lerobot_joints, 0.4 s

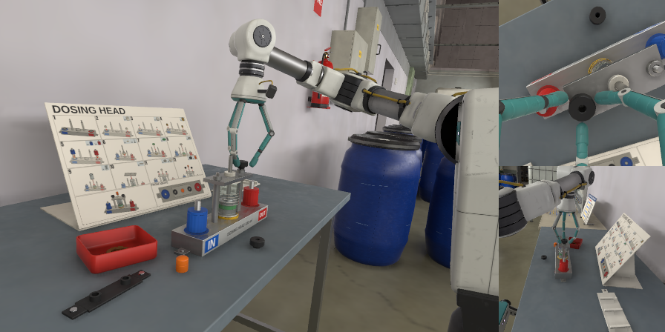R joints 109 40 -83 95 -78 101 -160, 527 -107 162, 0 6 -100, 79 61 3, 38, tips 0 -26 200, 21 12 199, -22 13 199. Torso joints 258. Base. Camera 113 584 308, 48 -85 -19, -86 -51 9
{"j1.pos": 108.6, "j2.pos": 40.0, "j3.pos": -82.8, "j4.pos": 94.9, "j5.pos": -78.0, "j6.pos": 101.3, "j7.pos": -160.3, "grip.pos": 22, "thumb_x.pos": 0.0, "thumb_y.pos": -25.7, "thumb_z.pos": 199.9, "index_x.pos": 21.1, "index_y.pos": 12.0, "index_z.pos": 199.2, "middle_x.pos": -22.2, "middle_y.pos": 13.1, "middle_z.pos": 199.5, "t1.pos": 257.7, "forward.pos": 0.0, "left.pos": 0.0, "turn_left.pos": 0.0}

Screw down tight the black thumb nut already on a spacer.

{"j1.pos": 108.7, "j2.pos": 40.0, "j3.pos": -82.9, "j4.pos": 94.9, "j5.pos": -78.0, "j6.pos": 101.3, "j7.pos": -159.1, "grip.pos": 13, "thumb_x.pos": 0.0, "thumb_y.pos": -17.6, "thumb_z.pos": 199.9, "index_x.pos": 16.1, "index_y.pos": 9.4, "index_z.pos": 199.6, "middle_x.pos": -15.6, "middle_y.pos": 9.1, "middle_z.pos": 199.4, "t1.pos": 257.7, "forward.pos": 0.0, "left.pos": -0.1, "turn_left.pos": 0.0}
